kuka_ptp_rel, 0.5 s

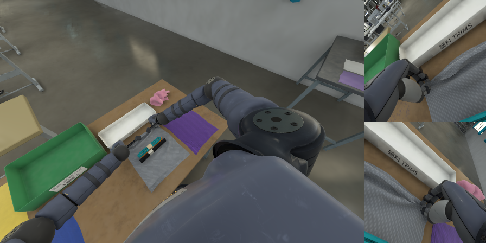R joints 62 35 -111 79 17 -35 87, 571 -187 20, 2 0 -100, 99 14 2, 0, tips 15 47 121, 20 59 125, 4 56 124, -13 54 122, -27 56 109. L joints 45 18 -87 78 8 -66 89, 539 48 21, 3 1 -100, -99 -14 -3, 0, tips 16 -45 122, 21 -59 125, 4 -57 124, -13 -53 122, -27 -55 109. Torso joints 851. Base. Head -40 56. Camera 105 -46 750, 43 -36 -83, -64 -77 0

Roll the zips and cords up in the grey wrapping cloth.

R: PTP_REL {A1 3.21, A2 5.05, A3 0.12, A4 9.94, A5 2.32, A6 -4.80, A7 -1.92}
L: PTP_REL {A1 0.46, A2 3.10, A3 1.42, A4 9.89, A5 1.69, A6 -6.87, A7 -0.84}
